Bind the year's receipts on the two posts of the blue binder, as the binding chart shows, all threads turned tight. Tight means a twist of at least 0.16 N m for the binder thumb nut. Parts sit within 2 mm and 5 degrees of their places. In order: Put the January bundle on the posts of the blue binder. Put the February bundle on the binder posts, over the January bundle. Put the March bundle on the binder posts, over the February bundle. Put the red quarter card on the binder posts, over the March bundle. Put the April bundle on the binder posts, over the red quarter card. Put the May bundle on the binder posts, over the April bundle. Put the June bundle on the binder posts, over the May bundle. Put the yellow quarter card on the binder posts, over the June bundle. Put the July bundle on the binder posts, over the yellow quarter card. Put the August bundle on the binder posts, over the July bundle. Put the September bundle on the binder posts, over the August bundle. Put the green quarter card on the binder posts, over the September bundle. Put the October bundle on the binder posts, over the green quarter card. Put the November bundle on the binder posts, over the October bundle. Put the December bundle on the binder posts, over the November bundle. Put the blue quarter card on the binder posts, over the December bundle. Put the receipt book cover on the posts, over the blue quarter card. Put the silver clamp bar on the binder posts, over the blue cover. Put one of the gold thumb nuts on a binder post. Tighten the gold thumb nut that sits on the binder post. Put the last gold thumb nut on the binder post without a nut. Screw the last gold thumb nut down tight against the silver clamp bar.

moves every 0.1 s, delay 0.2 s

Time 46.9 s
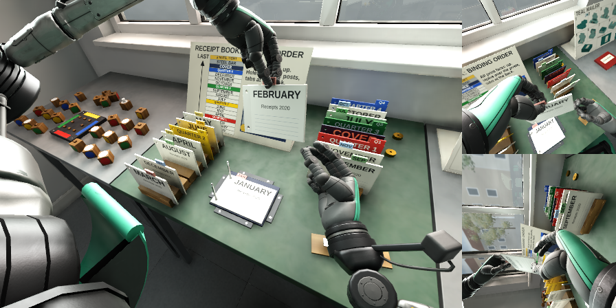C544 R531573319450457575564540566020t515530624i524564625m506564625r490540566l478540559e600569218 L514548346522585453439475425000t515460624i524447625m506446625r490457556l478458550e413522316 E538536

R493493516503500497500t500502500i500499500m500498500
R492492513t500502500m500499500 L500499500
R492493510t500507498i500496499m500497499r500501498l501500498
R495495507t500502500i500496500m500496500r500501500l501499500
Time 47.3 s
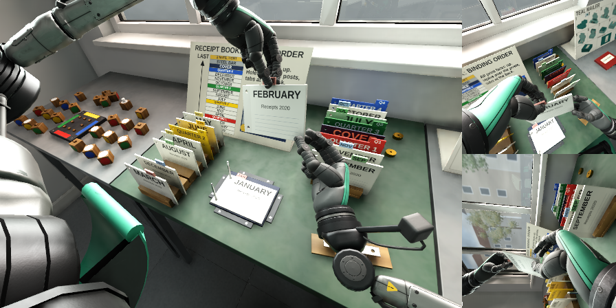C544 R529571325448454572567531568015t515533624i524563625m506563625r490540566l478540559e597570223 L514548346522585453439475425000t515460624i524447625m506446625r490457556l478458550e413522316 E538536

R497497503t500502501r500500501
Ri500498501m500497501
R500499500t500502501i500496501m500496501l500500501
Rt500505500i500496500m500495500
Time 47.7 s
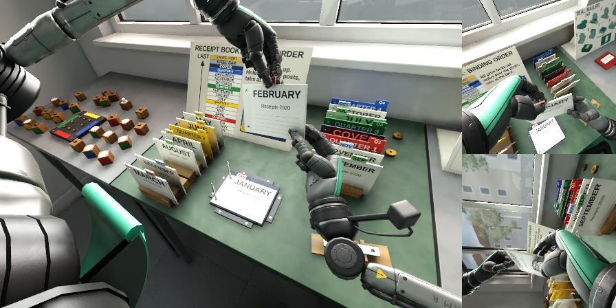C544 R526569329448455572567531568009t515535624i524560625m506559625r490540566l479539559e595570226 L514548346522585453439475425000t515460624i524447625m506446625r490457556l478458550e413522316 E538536

Rt500505500i500494500m500495500
Rt500506500i500494500m500495500
Rt501508497i499496498m500496498r500500499l500500499 Lt503483493i497508497m499507497
Rt502517493i498494496m499493495r500500497l500500497 L500499500t501494498i499503499m500502499
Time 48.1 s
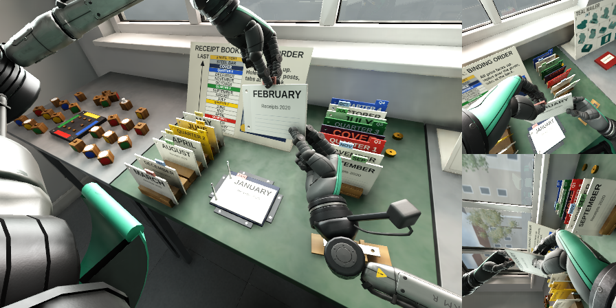C544 R527568329448455572567531568002t515538625i524555626m506554626r490540567l479539560e595569226 L514548346522585453439475425000t515460624i524447625m506446625r490457556l478458550e413522316 E538536

Rt503524489i497491495m499490493l501500497 L499498501t500501500i500499500m500499500
Rt502522490r500500497 L499496502t500501500i501499500
R500502499i498489496m499489494r500500497l501501497 L498494503t500499500
R497511494498501502500t502520491r500500497e498502499 L495485507t500499500m500499500
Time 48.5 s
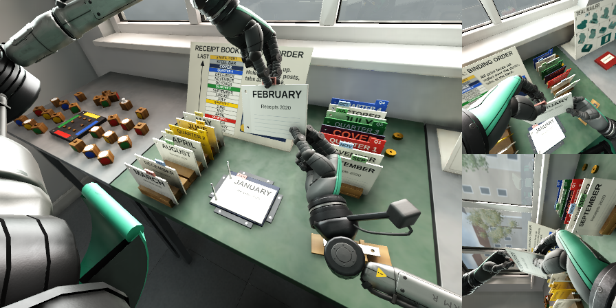C544 R526568329448455572567531568000t515540624i524554625m506554625r490540564l479539557e595569226 L514548346522585453439474425001t515462625i524446626m506446625r490457556l478458550e413522316 E538536

R494519490494501505500r500500497l500500498 L488479510t500503500i500497500m500496500
R489516489488500510500r500500497l500500498 L474489505501499499500t500506500i499493500m500494500r500500503l500501501
R486512489483500514500 L460505496503498498500r500501504l501502505
R483509490481501516500t502521491m499489495r500501497l500501498 L452515490504497497500r500502507l501502504
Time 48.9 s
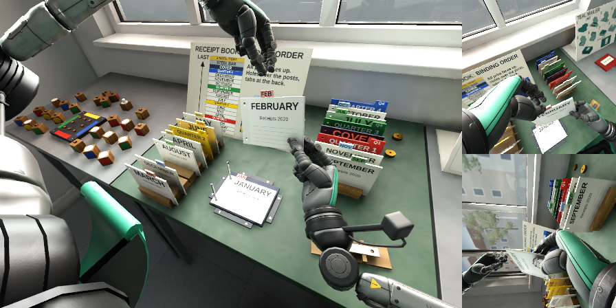C544 R525574326451457575565539565000t515540624i524554625m506554625r490540560l479539554e594571226 L510542350523586453439475425005t515464625i525444626m506443625r490457556l478458550e414521316 E538536

R483508491481501516500 L452518488503497497500l501502506
R483508491480501516500 L454520488503497497500r500500503
R484508491480500516500r499501499l500501499 L455520489503498497500r500500502l501500504e473536461
R484508491480500516500 L454519489503498497500r500500502e478537459
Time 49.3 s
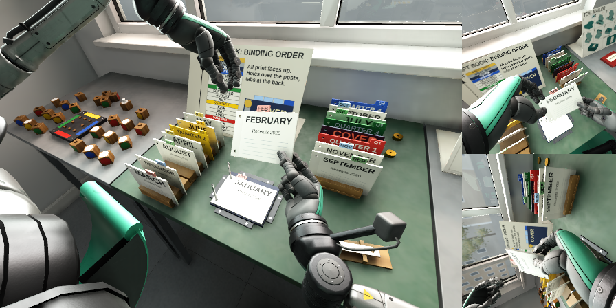C544 R519579323461469586553569549000t515540624i524554625m506553625r491541557l479540552e592574226 L491549346529587459442482420014t515468625i524439626m506439625r490459563l478461556e399533305 E538536

R483508491480501516500 L454519489503498497500
R484508491480501516500r500501499 L453519488503498497500r500501501
R484509491480501517500 L453520488502497497500r500501501
R485510492481500516500 L454520489502497497500e496529455
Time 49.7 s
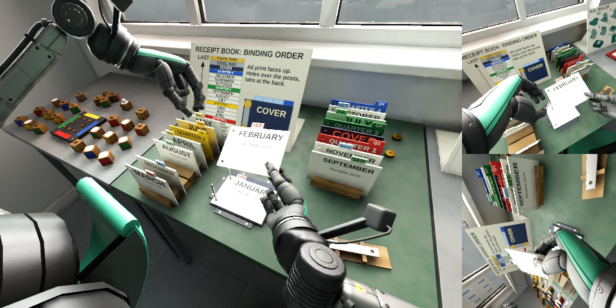C544 R512584319467487594534591524000t515540624i524554625m506553625r490542557l478541551e588576228 L471557342534587465445489417014t515468625i524439626m506439625r490459565l479461559e389548287 E538536

R486513493482500515500 L454520489503498498500e500528456
R492520496488500510500 L454520489503498498500e503524458
R496524498495500504500 L456520489503497497500e506520460
R499518499 L463528491502498498500e508519465
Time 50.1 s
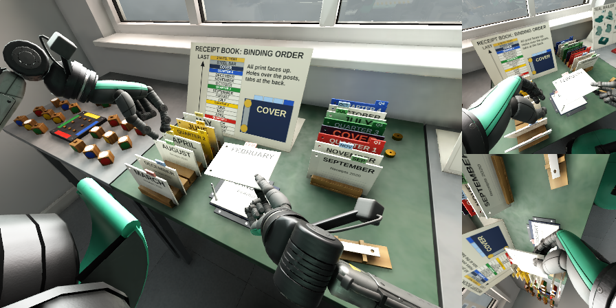C544 R506590316469506595513599498000t515540624i524554625m506554625r490542556l478541551e584578230 L451566337540587471448495415014t515468625i524439626m506439625r490460566l479461559e387561266 E538536

L473535493502499499500e507512470
R501501500 L486536496e499494475
L495529499500500500500e492479482
L499516500e494485491
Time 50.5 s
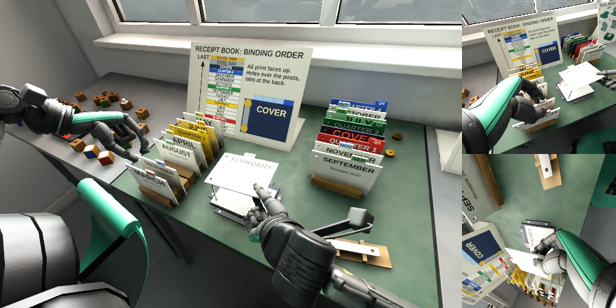C544 R505596315469507595511599496000t515540624i524554625m506554625r490542556l478541551e584581229 L437578334543587476451500413014t515468625i524439626m506439625r490460566l479461559e390568251 E538536

R500500500 L500505500e498495498
Le499498499
hold
hold
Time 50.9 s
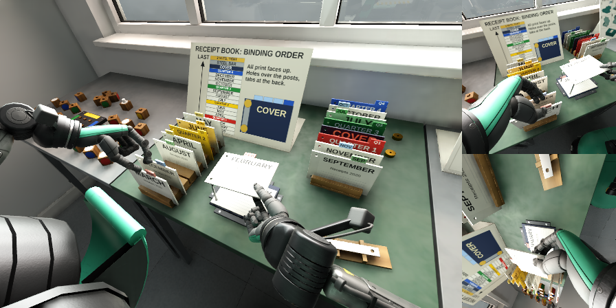C544 R505596315469507595511599496000t515540624i524554625m506554625r490542556l478541551e584581228 L437584334543587475451500413014t515468625i524439626m506439625r490460566l479461559e388563246 E538536

L500500499
hold
hold
R499500500
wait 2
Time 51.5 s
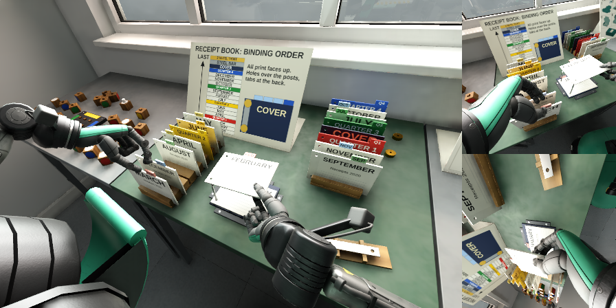C544 R505596315469507595511599496000t515540624i524554625m506554625r490542556l478541551e584581228 L437584334543587475451500413014t515468625i524439626m506439625r490460566l479461559e388563246 E538536

hold
R499502499500501500500 L501509500500499500500e497492494
R498505499499502500500 L501518499500498500500e495484492
R498507499498502500500 L503518497e495483492
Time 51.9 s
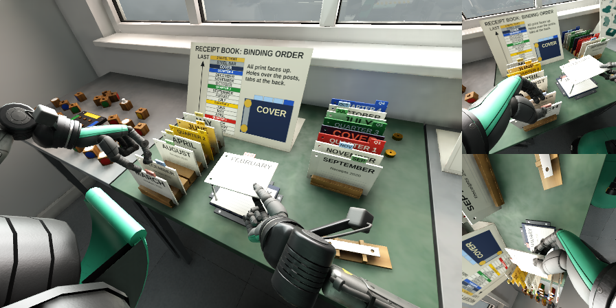C544 R505596315469507595511599496000t515540624i524554625m506554625r490542556l478541551e583581229 L437585334543587476451500413014t515468625i524439626m506439625r490460566l479461559e388563246 E538536

R498506499 L504512497t500496500i500503500m500502500e497489495
R499506499 L504507498t500494500i500506500m500504500e497490497
R500507500 L502504499t500494500m500504500e498493499
R501507500 Lt500494500i500506500m500505501e499496500
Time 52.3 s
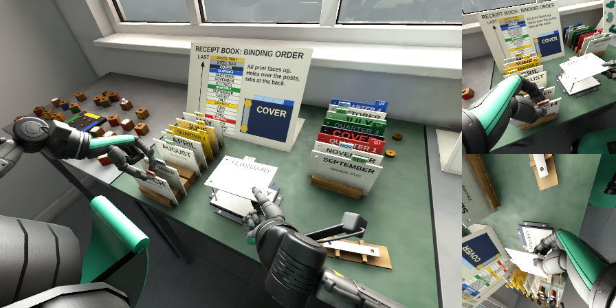C544 R504599315471509595511599494000t515540624i524554625m506554625r490542556l478541551e582582229 L438591333544587476452500412013t515467625i524439626m506439625r490460566l479461559e386557243 E538536

R500506500 Lt500495500i500506500m500505500
R500504500 Lt500498500i500503500m500505500
R500502499 Lt500493497i499504498m500502498
Lt501484494i498507497m500505497r500500498l500500498
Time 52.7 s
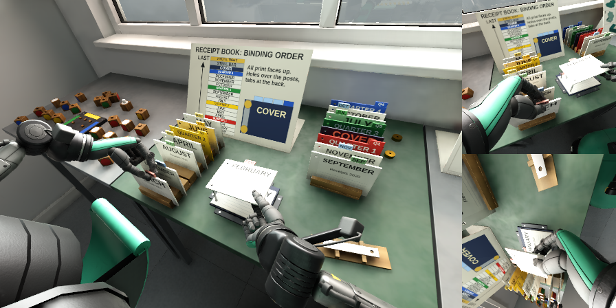C544 R504602315471509595511599494000t515540624i524554625m506554625r490542556l478541551e582583228 L438592333544587476452500412001t515462625i525446627m506445626r490460566l479461559e385555243 E538536

R500499500 Lt502476490i497510495m499508495r500500497
Lt503475490i497512495m499510495l501500497
Lt503476490r500500497
R500501500 L500498500t503477490r500500497l501500498
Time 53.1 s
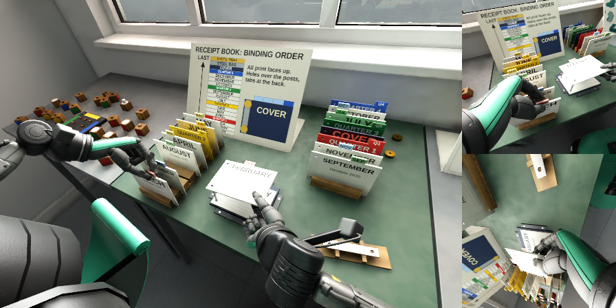C544 R505602315471509595511599494000t515540624i524554625m506554625r490542556l478541551e582583228 L438592333544587476452500412000t515460624i524446626m506446625r490460564l479460558e385555243 E538536

R500508501498500498500e500501500 L500488500l500500498e497490500
R499516501497500496500e496503504 L500477500i496513495r500500497l500500498e495481501
R499520501497501495500 L500467500e495482501
R499519501496501494500 L500459500500500499500r500499497l500499498e497488503
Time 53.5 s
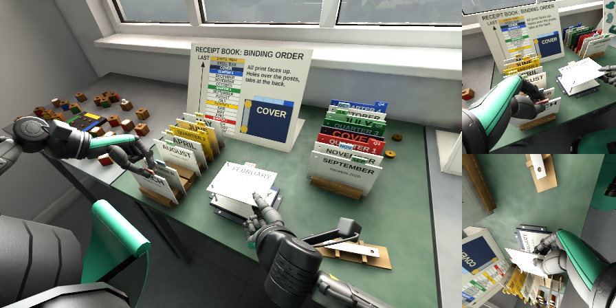C544 R505604315471510595512599493000t515540624i524554625m506554625r490542556l478541551e581583228 L439591333544587476452500412000t515459624i525446626m506446625r490460561l479460555e385554243 E538536

R498512502493500494500i497488495r500501500 L500451501e497491505
R498506502491499494500 L501447501e498498513
R499501502491499494500 L507448502498500500500r500499498l500499498e497497519
R499498501493500495500t500515494i497489496m500493496 L516452503497501500500e496491526
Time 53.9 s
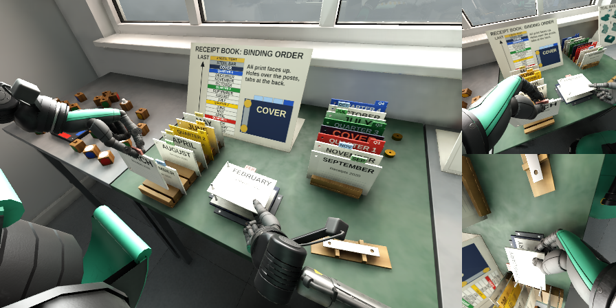C544 R504612316473521594521596485000t516540624i525555626m506553625r490543556l478541551e579583231 L438570333544587477452500412000t515459624i523446626m506445625r490459558l478459553e383547245 E538536

R499499501496500497500t500505499i499496499m500497499 L532468505494503500500
R498501502498500499500t500499500i500500499m500501500 L547483507491504500500r500498499
Rt499498500i500500499 L555493508490504501500
Rt499498500i500501500m500502500 L556495508491504501500
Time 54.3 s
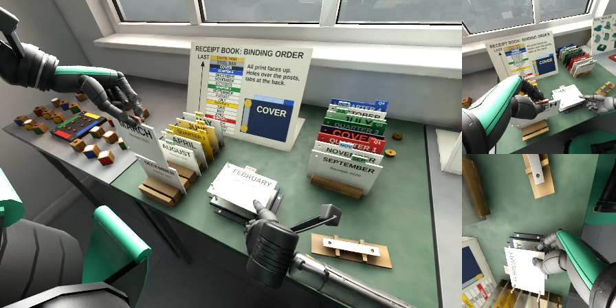C544 R504612316474530592527594477000t517540624i525557626m506553625r490543556l478541551e577581235 L446554334543586472451496413000t515459624i523446626m506445625r490459556l478459551e382544256 E538536

Rt499498500i500501500m500502500 L555495508491504500500
R500499500t499495500i500505500m500506500r500499501l500499501 L555495508491504500500
R506500499t499494500i499504499m500506500r500499502l501498503 L555496507491504501500
R513502497t499496500i499503499r500498506l500498505 L555496507492503501500
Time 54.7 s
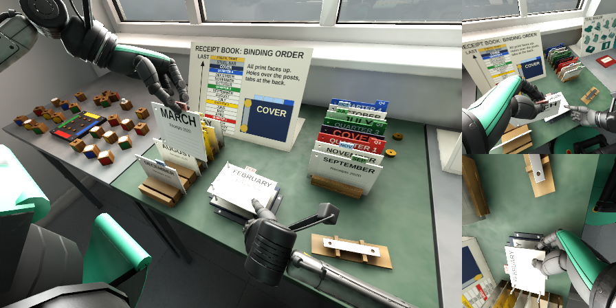C544 R504612316474530592527593477005t516537624i525559626m506556625r490543556l478541551e576581235 L472551337539580455445482419000t515459624i523446626m506445625r490457556l478459551e384536277 E538536

R516503496i499500499r500499504 L556495507492503501500
R516503496i499499500m500503500l500500502 L556495507491504501500
R515502497r500500502l501500502 L555495507491504500500
R513500497501500500500 L553496507492503500500
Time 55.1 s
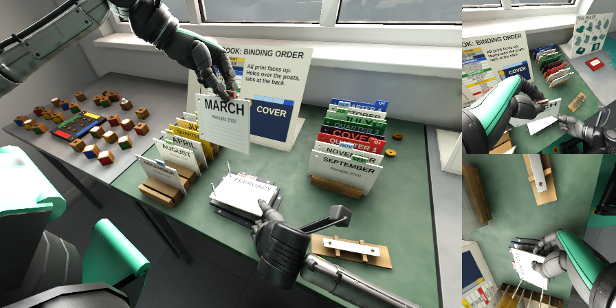C544 R509613315474531592527593476013t515533624i524562625m506560625r490541561l478539556e579581232 L495549340535574442440470426000t515459624i523446626m506445625r490457556l478459551e395532300 E538536

R509494497505499497500r500500502 L545497505493502501500e538494530
R504487498510498495500r500500502l500500502 L534497504495502501500e530495520
R500480499514497493500r500500502 L518497502498501500500
R500477500516497491500
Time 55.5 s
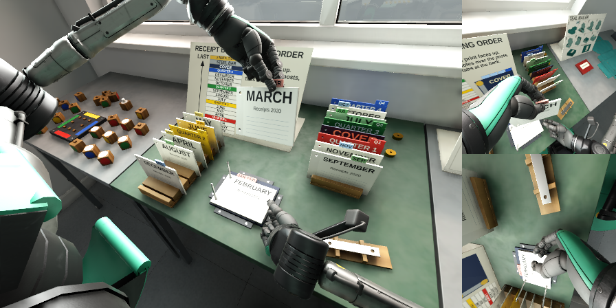C544 R513612314474528592528594479014t515532624i523562625m506562625r490541563l479539557e584580229 L514548341531567432437461433000t515459624i523446626m506445625r490457556l478459551e413531317 E538536

R503477500517497491500r500499501l500500501 L499500500
R505477501517497491500t500499500r500499501
R509479502517497491500
R512480503517497491500i500501500m500501500
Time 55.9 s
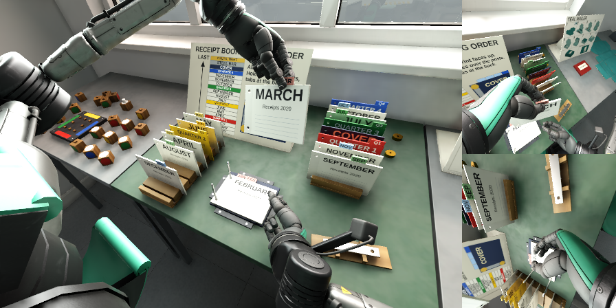C544 R515602314471508595541591505014t515532624i523562625m506562625r490540565l478539559e587578228 L519547342530566431437460434000t515459624i523446626m506445625r490457556l478459551e418531320 E538536

R513479503517497492500
R513480504517497492500t500499500
R513480504517497491500
R513480504517497491500t500499500i500501500m500501500
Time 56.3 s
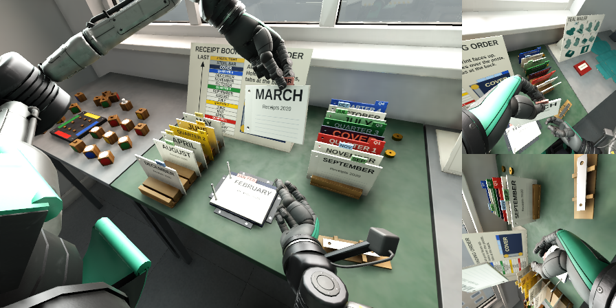C544 R519592315467489594552581528016t515531624i523562625m506563625r490540566l478539560e591575226 L519547342531566431437460434000t515459624i523446626m506445625r490457556l478459551e418531320 E538536

R514480504517496491500
R514480504517496491500t500499500i500501500
R514480505517497491500
R514481505516497492500i500501500m500501500
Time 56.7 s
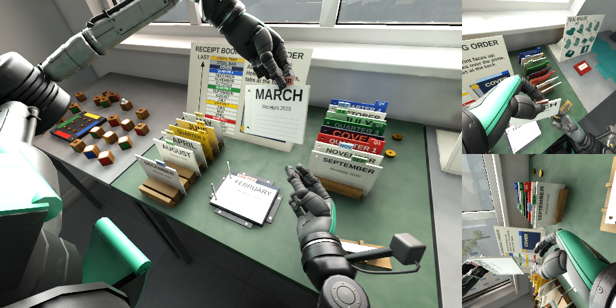C544 R525583317459471586559564549018t515530624i523563625m506564625r490540566l478539560e596571223 L519547342531566431437460434000t515459624i523446626m506445625r490457556l478459551e418531320 E538536

R512483504514497493500
R509487503511498494500
R504493501506499497500
hold
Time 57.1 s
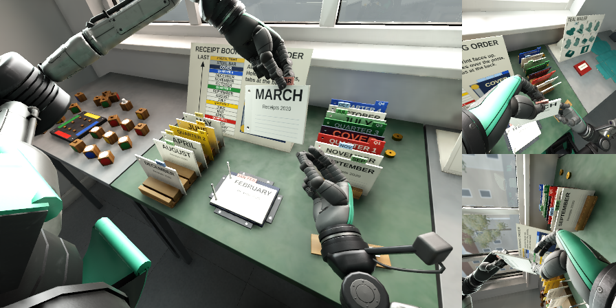C544 R530574319451458577563544564019t515530624i523564625m506565625r490540566l478539560e600568220 L519547342531566431437460434000t515459624i523446626m506445625r490457556l478459551e418531320 E538536

hold
hold
R497494503499504500500
R494489506499507499500t500501500i500498500m500498500
R491488510t500505499m500498499
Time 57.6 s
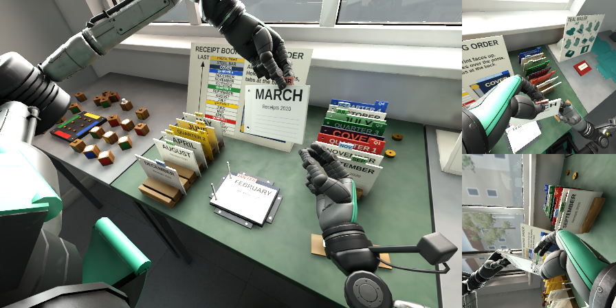C544 R530573319450457575563541566020t515530624i523564625m506565625r490540566l478539560e600568219 L519547342531566431437460434000t515459624i523446626m506445625r490457556l478459551e418531320 E538536

R492490512500503500500t500502500m500499500
R493492511t500502500i500498500m500499500
R494494509t501507498i500496499m500496499r500501498l501501498
R496495507t500503500i500495500m500496500r499500500l501500500
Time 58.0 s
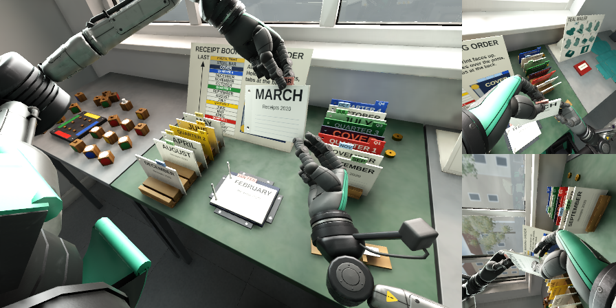C544 R528569323455458579568541561015t515533624i523563625m506563625r490540566l478539560e597569225 L519547342531566431437460434000t515459624i523446626m506445625r490457556l478459551e418531320 E538536

Rt500502501i500496500m500496501r500500501
R499499501i500496500m500497501
Rt500502500i500495500m500496500
Rt500505500m500495500
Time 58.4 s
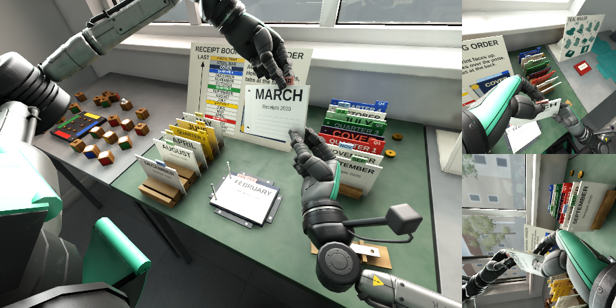C544 R526567326456458579568541561008t515536624i523558625m506559625r490540566l479539559e595569228 L519547342531566431437460434000t515459624i523446626m506445625r490457556l478459551e418531320 E538536

Ri500495500m500495500
Rt500499500i500499500m500495500
Rt500506497i499496498m500498498r500500499 Lt503483493i498510496m500508496
Rt501516494i498493497m500495496r500500497l500500498 L500499500t501494498i499503499m500503499
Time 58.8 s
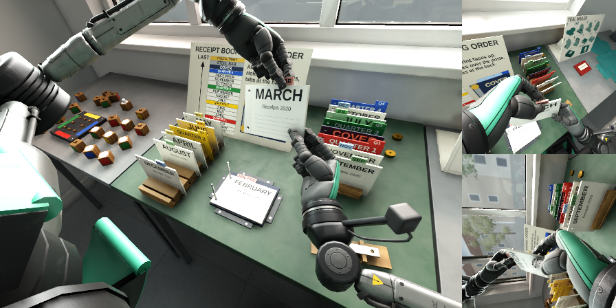C544 R526567326456458579568541561002t515538625i524554626m506554626r490540566l479539560e595569228 L519547342531566431437460434000t515459624i523446626m506445625r490457556l478459551e418531320 E538536

Rt502524490i498490496m499492495l500500497 L499498502t500501500i500499500m500499500
Rm499491495r500500497 L499497503t500501500i500498500m499499500
R500502499i497489495r500500497l501500497 L499495504t500499500i500500499
R497510494498500502500r500500497 L498488512501500500500t500499500i500499500
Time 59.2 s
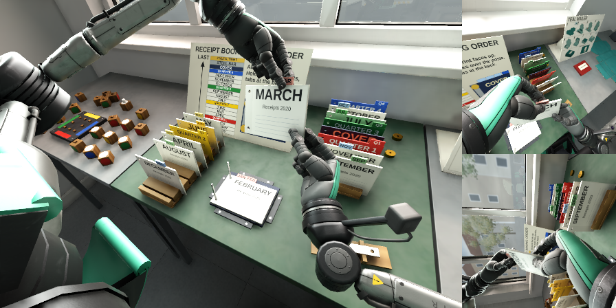C544 R526567326456458579568541561000t515539624i524553625m506554625r490540564l479539559e595568228 L519547342530566431437460434000t515460625i523446626m506445626r490457556l478459551e418531320 E538536

R494518489495500504500r500500497l501501498 L500484519503499501500t500503499i500496500m500496499
R489518489489500509500t503521491r500500497l500500498 L518496511508498502500t501507499i500493500m500493499r500501502l501502502
R487513492484500513500 L538513500512497503500m501495500r500502506l501502505
R485510493482500516500r500501497l500500498 L548522493514497504500i500497500r500501505l501502505
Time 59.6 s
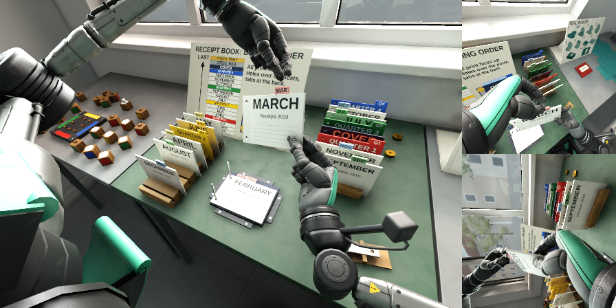C544 R524571324457459580567545559000t515540624i523553625m506553624r491540560l479539555e594571227 L519543348531567432437461433003t514461625i523444626m506443625r490457556l478459551e420530321 E538536

R485510493482500516500 L549523491515496504500r500501503l500501503e527495510
R485510493482500516500 L549524491516496504500r500502503l500500502e529493509
R485510493482499516500r499501499l500501499 L549523491516496504500r500502503l500500502
R485510493482499516500 L549523491516497504500r500501503
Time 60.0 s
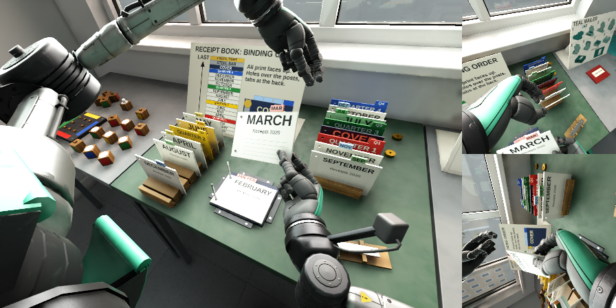C544 R519577321464472589555571544000t515540624i523553625m506553624r491541557l479539552e591574227 L536551347529580447442471424015t515468624i523438626m507438625r490459561l479461556e431528326 E538536

R485510493482500516500 L549523491516497503500l500500502
R485510494482500516500r500502499l500501499 L549524491515496503500r500500502
R486510494482500515500 L548526491515496503500r500499501l500500502
R486513494482500515500 L541532492513497503500r499499501e543501498
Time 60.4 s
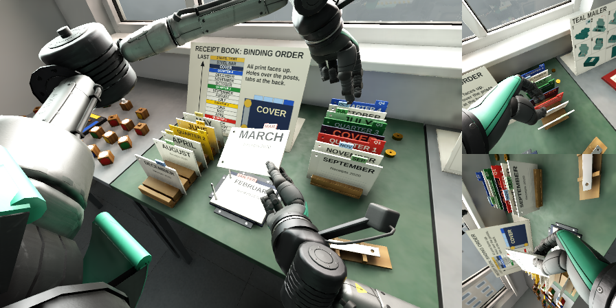C544 R512582318469488594535591523000t515540624i523553625m506553624r490541557l479540552e587576229 L557561345526591468447485416015t515468624i523438626m507438625r491461564l479461558e447526329 E538536

R487517495483500514500 L532537493510498502500e534506497
R492521497490499509500 L518537496506498501500e520511498
R497523499496499503500 L505533498503499500500e507513500
R500515500 L500519499e500506500
